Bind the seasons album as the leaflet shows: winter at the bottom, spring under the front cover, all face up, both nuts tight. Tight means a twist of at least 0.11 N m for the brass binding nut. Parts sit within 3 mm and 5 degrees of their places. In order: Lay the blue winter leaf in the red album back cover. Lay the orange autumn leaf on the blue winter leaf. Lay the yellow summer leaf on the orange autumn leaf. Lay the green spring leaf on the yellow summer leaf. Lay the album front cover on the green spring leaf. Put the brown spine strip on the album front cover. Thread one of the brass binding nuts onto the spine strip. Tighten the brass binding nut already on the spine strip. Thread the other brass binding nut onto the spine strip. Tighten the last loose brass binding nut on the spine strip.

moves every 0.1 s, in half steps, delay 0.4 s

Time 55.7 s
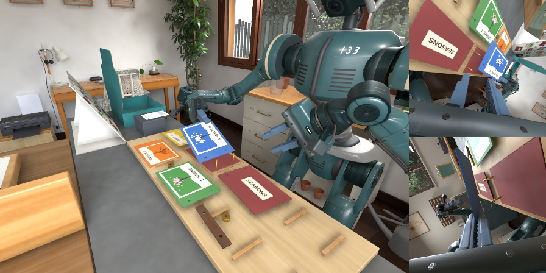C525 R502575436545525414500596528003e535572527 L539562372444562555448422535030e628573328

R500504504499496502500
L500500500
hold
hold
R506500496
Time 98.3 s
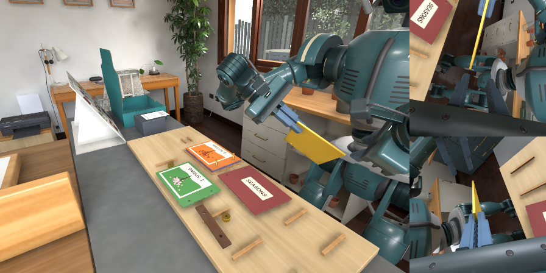C525 R556554369574557465433566465003e525556456 L579554345509561579564436543030e640556287

R454510508489534489500 L467508519500484489500
R453512516490536488500 L462506520500482489500
R452512520490534488500 L462506520501482492500
R451514526492534488500 L464506521501482492500
R452514531491534490500 L464506521500482489500
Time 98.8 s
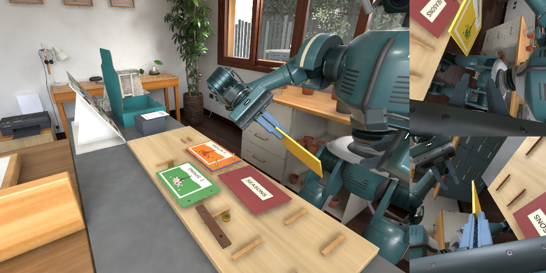C525 R546557369565547440431570480003e529560467 L578555343506560579558433547030e641555287

R453516538489536489500 L464506521500482489500
R453518544489536489500 L464506521501482492500
R455518549490534488500 L464508521501480492500
R457518552490534488500 L464508521500482489500
R460518555490534488500 L462506520500482489500
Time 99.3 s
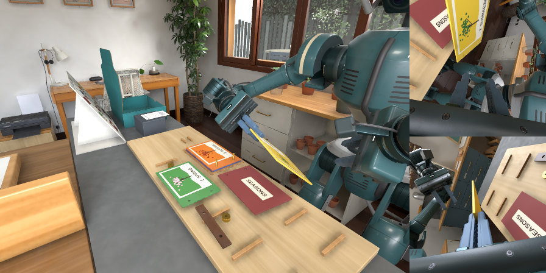C525 R533560374546535418435575496003e537561485 L568556348499560580543428555030e635556289

R462520560489534489500e558490554 L462506520501482492500
R466520562489534489500e567502549 L465506519501482492500
R469520565490534488500e574510541 L467506519502482490500
R470522568490534488500 L464508521500482489500
R471522570489536489500 L462508520499482491500
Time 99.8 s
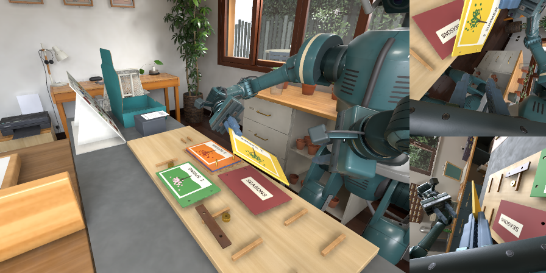C525 R520566389517522404445583510003e553557506 L557558354490560579524424561030e628556292

R475522572489536489500 L463508518499482491500
R477520572490534488500 L465506519502482490500
R478518573490534488500 L465506519502482490500
R478514573489536489500 L462508520499480491500
R481514572489534489500 L465506519499482491500
